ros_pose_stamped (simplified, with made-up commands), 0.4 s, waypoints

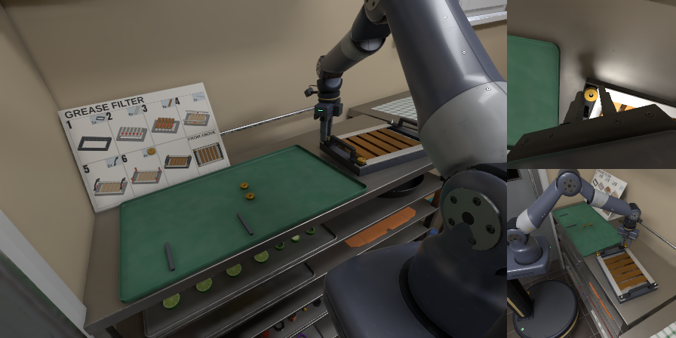R 643 -49 56, 0 0 -100, 68 -73 0, 29. Base. Camera -83 298 417, 85 -9 -52, -17 -98 -10
pose: {position: {x: 0.6426, y: -0.0493, z: 0.0563}, orientation: {x: -0.931, y: -0.366, z: -0.002, w: 0.001}}
gripper: {position: 0.0287}
base: {forward: 0.0000, left: 0.0000, turn_left: 0.000}

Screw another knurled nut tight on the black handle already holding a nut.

pose: {position: {x: 0.6427, y: -0.0496, z: 0.0565}, orientation: {x: -0.678, y: -0.735, z: -0.002, w: 0.000}}
base: {forward: 0.0000, left: 0.0001, turn_left: 0.000}
